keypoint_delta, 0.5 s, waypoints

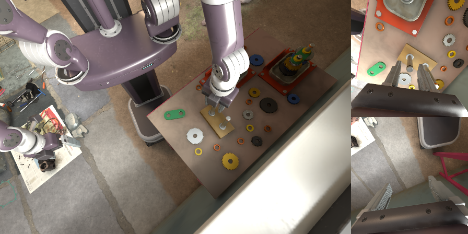R -485 592 88, 0 100 0, 91 0 42, 94. L 99 529 232, 0 100 0, 81 0 -58, 42. Base. Camera 1453, -8 94 34, 100 8 0

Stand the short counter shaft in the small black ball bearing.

R500500500 L500537500501500499501500499 B500500500
